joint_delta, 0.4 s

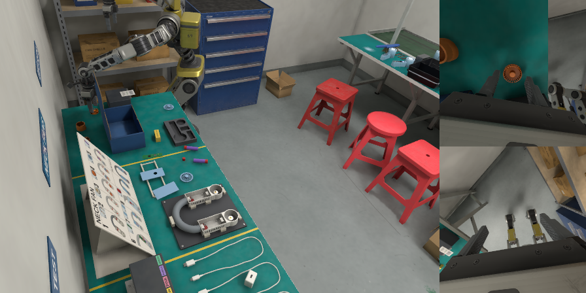R joints 112 9 -88 85 -68 97 -102, 403 28 263, 0 0 -100, 0 -100 0, 110. L joints -41 104 13 78 108 -65 -8, 373 572 34, 1 0 -100, 4 -100 0, 54. Torso joints 360. Base. Camera -254 1913 983, -3 -76 -65, -100 -3 8

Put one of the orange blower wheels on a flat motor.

L467506508494512524496500 B500500500
